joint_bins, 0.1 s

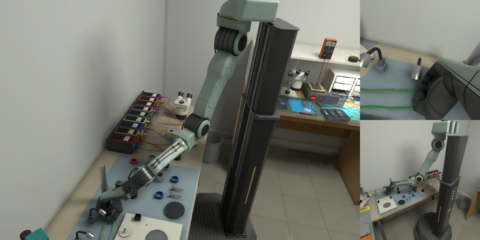R joints -44 21 58 -36 -51 92, 602 392 768, 16 34 -93, 90 -43 0, 0, tips 22 45 128, 25 62 131, 8 52 82, -13 50 73. Torso joints 730. Base. Camera 406 1177 1745, -9 -85 -52, -100 7 6

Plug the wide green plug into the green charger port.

124 121 143 126 115 133 0 128 128 128 128 128 128 128 128 128 128 128 128 128 128 128 128
